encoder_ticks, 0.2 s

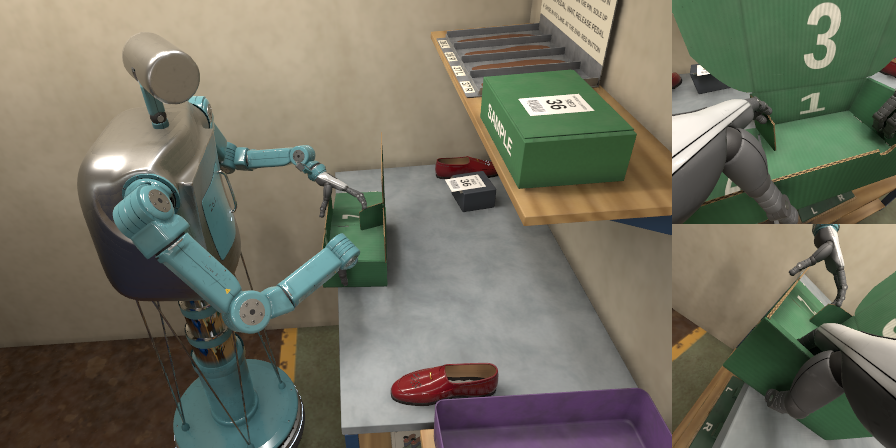R joints 38 18 -48 85 64 -66 -45, 440 -23 878, 1 5 -100, 11 99 5, 27, tips 15 28 123, 21 69 125, 4 70 125. L joints -1 37 -5 110 63 -52 21, 426 222 926, -1 -64 -77, -100 2 0, 96, tips -8 6 120, 22 -132 105, 4 -129 109. Torso joints 393. Base. Camera 484 -1147 1901, -4 80 -60, 100 -1 -8
2482,2256,1500,3010,2772,1292,1535,27,15,28,123,21,69,125,4,70,125,2035,2468,1994,3300,2759,1455,2288,96,-8,6,120,22,-132,105,4,-129,109,393,0,0,2048

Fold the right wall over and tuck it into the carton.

2477,2261,1507,3007,2784,1296,1522,10,16,39,120,21,58,122,4,64,123,2038,2468,1992,3296,2763,1451,2290,96,-8,5,120,10,-131,104,11,-126,110,393,0,0,2048
